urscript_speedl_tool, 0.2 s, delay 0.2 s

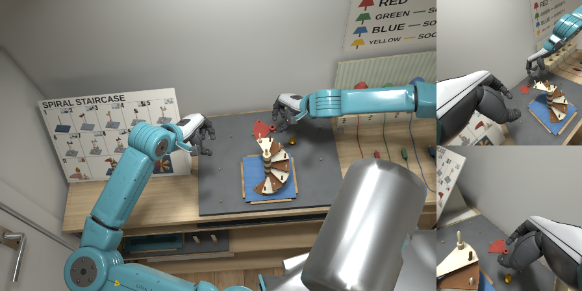R 33 1007 641, -38 91 -14, -33 1 94, 16, tips 15 25 124, 15 69 125, 6 43 73. L -148 875 510, 33 94 -6, -19 0 -98, 16, tips 15 -25 124, 15 -69 125, 6 -44 74. Base. Camera 1953, -12 86 49, 99 14 0

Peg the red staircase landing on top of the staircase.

speedl(in_tool([-0.071, 0.099, 0.080, 0.27, -0.02, -0.65]), a=5) # right
rq_move(211) # right
set_thumb([0.000, 0.000, 0.000]) # right
set_index([0.000, 0.000, 0.000]) # right
set_middle([0.000, 0.000, 0.000]) # right
speedl(in_tool([0.000, 0.000, 0.000, 0.00, 0.00, 0.00]), a=5) # left
rq_move(212) # left
set_thumb([0.000, 0.000, 0.000]) # left
set_index([0.000, 0.000, 0.000]) # left
set_middle([0.000, 0.000, 0.000]) # left
set_base([0.000, 0.000, 0.00])
